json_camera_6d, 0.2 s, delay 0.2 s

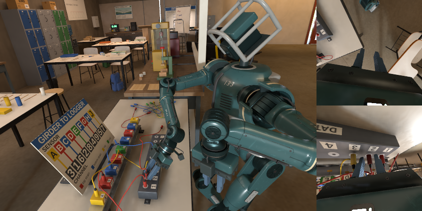R -41 292 823, -54 83 12, 39 37 -84, 29. L 159 225 552, 12 87 48, 74 24 -63, 29. Base. Camera 672, -6 -90 -42
{"right": {"position": [-0.041, 0.292, 0.823], "rotation": [0.744, 0.411, 0.527, 0.391, 0.371, -0.842], "gripper": 0.029}, "left": {"position": [0.159, 0.225, 0.552], "rotation": [0.663, -0.435, 0.609, 0.738, 0.245, -0.628], "gripper": 0.029}, "base": [0.000, 0.000, 0.000]}

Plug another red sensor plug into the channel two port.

{"right": {"position": [-0.024, 0.241, 0.809], "rotation": [0.745, 0.411, 0.526, 0.390, 0.372, -0.842], "gripper": 0.029}, "left": {"position": [0.159, 0.224, 0.553], "rotation": [0.663, -0.435, 0.609, 0.738, 0.245, -0.628], "gripper": 0.029}, "base": [0.000, 0.000, 0.000]}
